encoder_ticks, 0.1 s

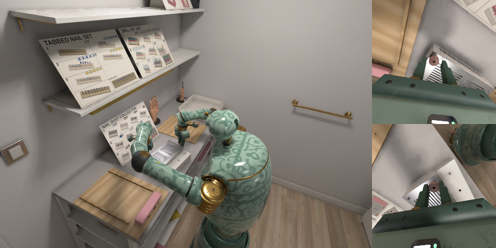R joints 91 49 -68 122 139 -133 -119, 441 -201 127, 0 1 -100, -86 51 0, 25. L joints 116 9 -104 73 136 -99 104, 573 24 122, 1 1 -100, 20 -98 -1, 35. Torso joints 222. Base. Camera 12 754 971, 33 -77 -55, -90 -43 7
3081,2600,1278,3438,3624,539,696,25,3371,2146,861,2878,3591,918,3230,35,222,0,0,2048

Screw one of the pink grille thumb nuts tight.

3061,2601,1281,3442,3603,545,689,0,3360,2146,859,2878,3577,929,3227,35,222,0,0,2048
